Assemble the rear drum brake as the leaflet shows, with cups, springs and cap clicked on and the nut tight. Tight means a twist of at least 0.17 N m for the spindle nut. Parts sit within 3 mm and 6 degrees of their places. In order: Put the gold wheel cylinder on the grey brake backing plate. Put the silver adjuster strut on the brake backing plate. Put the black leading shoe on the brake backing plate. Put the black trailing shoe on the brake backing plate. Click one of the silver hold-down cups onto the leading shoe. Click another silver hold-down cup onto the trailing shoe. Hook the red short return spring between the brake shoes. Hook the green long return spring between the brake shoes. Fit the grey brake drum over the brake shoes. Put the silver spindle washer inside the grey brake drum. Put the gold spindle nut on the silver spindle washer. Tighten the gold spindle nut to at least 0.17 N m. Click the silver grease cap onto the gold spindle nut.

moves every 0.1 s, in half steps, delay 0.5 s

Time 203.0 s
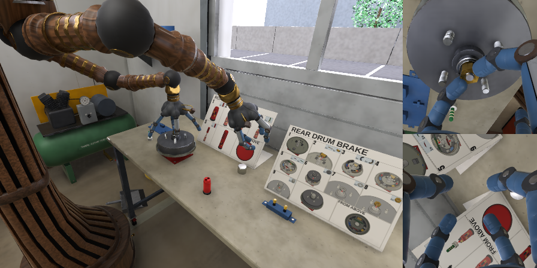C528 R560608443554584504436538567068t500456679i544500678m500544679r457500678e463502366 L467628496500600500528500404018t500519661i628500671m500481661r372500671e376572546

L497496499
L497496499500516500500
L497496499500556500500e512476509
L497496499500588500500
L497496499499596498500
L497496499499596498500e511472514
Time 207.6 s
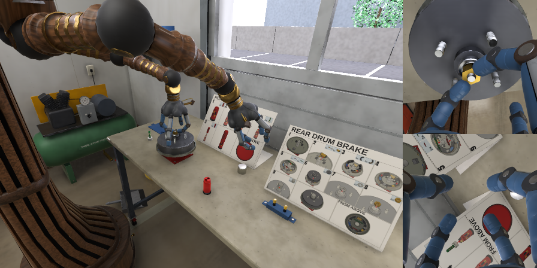C528 R560608443554584504436538567068t500456679i544500678m500544679r457500678e463502366 L467628496500600500597500476019t500519662i616500677m493481662r384500677e385541560

Lt500501500m499500500
Lt500501500m499499500
L495498496t500502500m499498500
Lt500503500m500497500
Lt500504500m500496500
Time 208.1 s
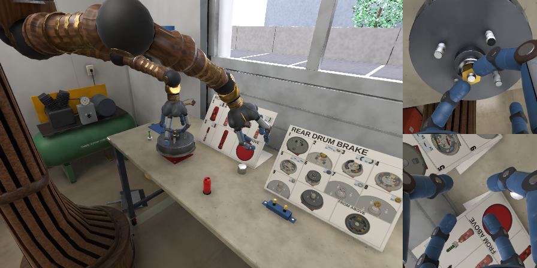C528 R560607443554584504436538567068t500456679i544500678m500544679r457500678e463502366 L467628496500600500597500474019t500519662i616500677m494481662r384500677e385541560

hold
Li513500493m503497500r487500493
L498498501i519500489m505498501r481500489
Li519500488r481500488
Li516500489m503500500r483500488
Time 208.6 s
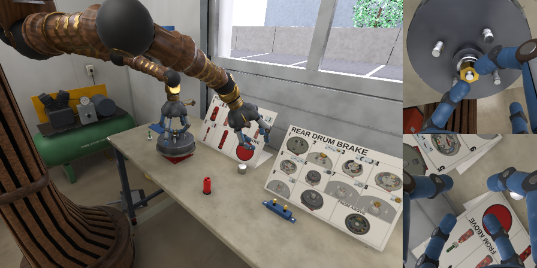C528 R560608443554584504436538567068t500456679i544500678m500544679r457500678e463502366 L467628495500600500596500473024t500522663i616500677m493479662r384500677e385541560

Li512500491m502500500r488500491
L497498502i509500493r492500494
Lm501500500r495500496
R489498513497498502500t500505500i496500500m500495500r504500500 L496488500
R478500537494492509500 L497470499
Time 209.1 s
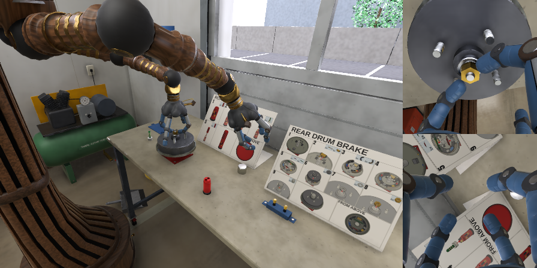C528 R560607443554584504436538567068t500456679i544500678m500544679r457500678e463502366 L467628496500600500596500473030t500525663i634500667m498475663r366500666e385541559

R470522551491480512500i496500500m500495500r504500500 L488456512500498496500i501500499
R468562552487470513500t500501500i499500500m500499500r500499500e532520553 L471452534501496490500e479478555
R475582543484466517500t500506498i492500497m500491497r508500497 L458458551502492480500e458482584
R485576530485468525500t500501500i499500500m500499500r501500500 L454466559500490469500e437494601
R490568518485472530500t500503499i495500499m500494498r505500499 L447472560499490463500
